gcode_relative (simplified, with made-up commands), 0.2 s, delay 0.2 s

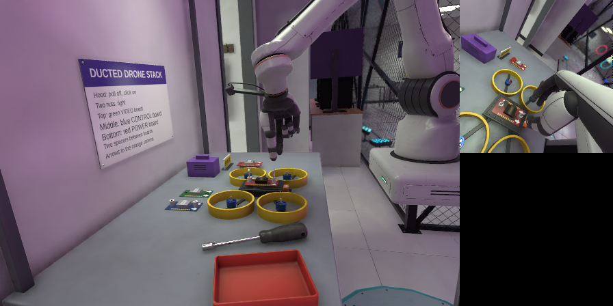R 488 71 1004, -1 -3 -100, 0 -100 3, 38, tips 21 36 177, 34 96 178, 9 96 178, -14 57 94, -30 55 84. Base. Camera 383 887 1215, 28 -93 -25, -96 -27 -8

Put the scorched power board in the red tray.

G91 G1 X16.8 Y-1.1 Z-9.5 A-0.1 B0.1 C0.5 S38.4
